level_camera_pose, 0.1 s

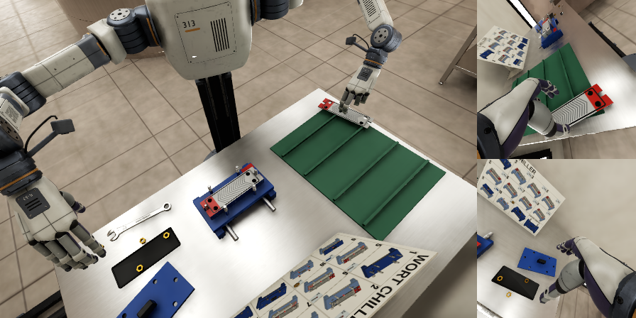R -345 453 168, 0 100 0, 60 0 -80, 96, tips 15 -12 123, 21 106 124, 4 106 125, -13 107 122, -28 104 102. L 335 672 690, 0 100 0, 66 0 75, 70, tips 15 -4 124, 23 -89 126, 6 -90 125, -10 -40 66, -22 -38 59. Base. Camera 745, -9 82 57, 99 10 0
R414613292500600500560500420096t500500500i500500500m500500500r500500500l500500500 L584668423500600500566500575070t500500500i500500500m500500500r500500500l500500500 B500500500

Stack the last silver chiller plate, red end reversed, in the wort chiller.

L584670423500600500566500575070r500500499
